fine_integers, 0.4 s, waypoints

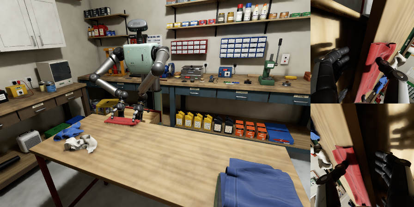R 471 -72 826, 71 0 -71, -70 14 -70, 67, tips 0 -44 145, 23 40 146, 0 41 147, -23 41 146. L 460 121 828, 70 -1 -71, 71 14 69, 66, tips 0 43 145, 23 -41 146, 0 -41 147, -23 -40 147. Base. Camera 1466 802 1463, -84 -40 -37, -41 91 -5
47107,-7231,82567,-16207,18624,-6687,6667,0,-4379,14502,2303,4036,14615,0,4059,14664,-2303,4063,14636,45997,12086,82783,16191,18606,6484,6633,0,4343,14534,2303,-4051,14649,0,-4060,14654,-2303,-4043,14651,0,0,0

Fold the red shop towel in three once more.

46393,-7272,82517,-16218,18655,-6665,6434,0,-4068,14565,2303,4074,14618,0,4067,14666,-2303,4076,14638,45499,12089,82671,16201,18613,6476,6503,0,4143,14529,2303,-4074,14652,0,-4123,14656,-2303,-4066,14654,3,1,-1
